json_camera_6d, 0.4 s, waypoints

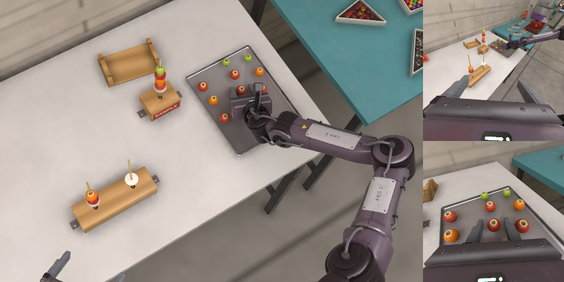R 87 -148 1760, -23 -54 81, 97 -17 16, 45. L -237 256 1207, 30 -49 82, 93 34 -13, 110. Base. Camera 2405, 9 -37 -92
{"right": {"position": [0.087, -0.148, 1.760], "rotation": [-0.052, -0.821, -0.568, 0.972, -0.172, 0.159], "gripper": 0.045}, "left": {"position": [-0.237, 0.256, 1.207], "rotation": [0.212, -0.802, -0.558, 0.931, 0.339, -0.133], "gripper": 0.110}, "base": [0.000, 0.000, 0.000]}

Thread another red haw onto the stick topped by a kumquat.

{"right": {"position": [0.088, -0.148, 1.761], "rotation": [-0.052, -0.821, -0.569, 0.972, -0.172, 0.160], "gripper": 0.041}, "left": {"position": [-0.237, 0.256, 1.206], "rotation": [0.213, -0.802, -0.558, 0.931, 0.339, -0.133], "gripper": 0.110}, "base": [0.000, 0.000, 0.000]}
